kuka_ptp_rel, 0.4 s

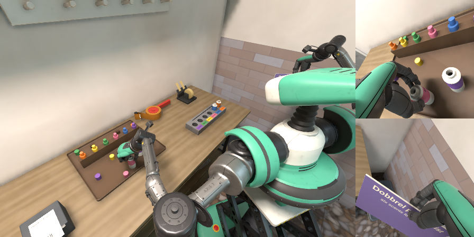R joints 130 87 -73 117 -95 107 -136, 395 -394 342, 0 0 -100, 94 -33 0, 0, tips 15 39 124, 23 52 126, 5 52 125, -10 43 56, -22 42 51. L joints 89 118 -87 121 55 -65 73, 350 583 72, 5 -1 -100, -52 -85 -2, 28, tips 15 -23 124, 24 -66 126, 6 -67 125, -10 -40 66, -21 -39 59. Torso joints 211. Base. Camera -177 538 717, 72 -27 -63, -34 -94 2

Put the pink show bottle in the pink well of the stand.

R: PTP_REL {A1 -0.08, A2 0.11, A3 -0.06, A4 0.06, A5 -0.02, A6 -0.11, A7 -0.02}
L: PTP_REL {A1 1.93, A2 0.09, A3 5.52, A4 0.74, A5 4.34, A6 -5.73, A7 -3.55}
L: GRIP(11.4)
L: SET_thumb({thumb_x 0.5, thumb_y -5.8, thumb_z -2.1})
L: SET_index({index_x -0.5, index_y 5.2, index_z -1.1})
L: SET_middle({middle_x 0.0, middle_y 3.6, middle_z -0.6})
L: SET_ring({ring_x 0.0, ring_y 0.0, ring_z -2.7})
L: SET_little({little_x 0.6, little_y 0.0, little_z -2.2})
